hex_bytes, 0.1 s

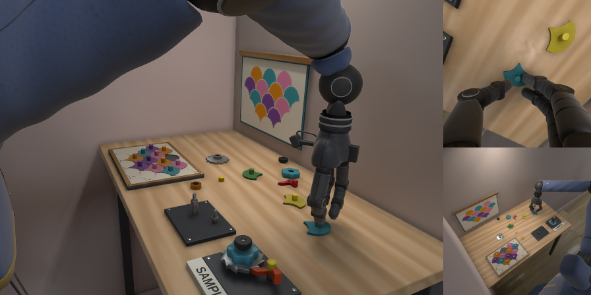R 219 351 641, 0 100 0, 57 0 82, 19, tips 0 -21 176, 15 20 178, -15 20 178. Base. Camera 395, 1 32 95, 100 -2 0

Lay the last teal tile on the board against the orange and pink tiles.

7FE803834800800800E768008197FA8007EA7FA8007EC800800800800
